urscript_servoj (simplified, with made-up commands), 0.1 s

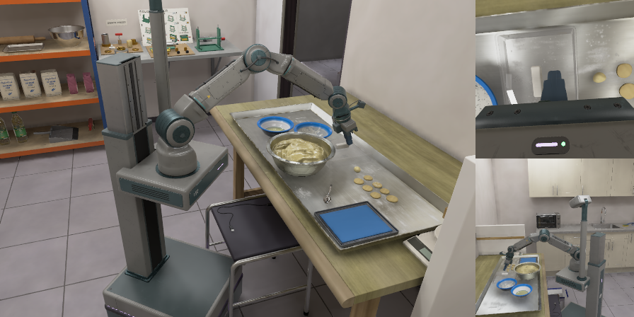R joints -54 52 -28 74 -142 -38 -28, 616 449 91, 29 27 -92, 67 -74 0, 0. Torso joints 449. Base. Camera 759 -1064 837, -34 80 -50, 92 40 1
servoj([-0.9468, 0.9151, -0.4870, 1.2956, -2.4731, -0.6599, -0.4867])
rq_move(255)
set_torso([0.449])
set_base([0.000, 0.000, 0.0000])

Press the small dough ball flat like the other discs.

servoj([-0.8868, 1.0091, -0.5564, 1.1029, -2.5161, -0.9323, -0.4452])
rq_move(254)
set_base([0.000, 0.000, -0.0002])
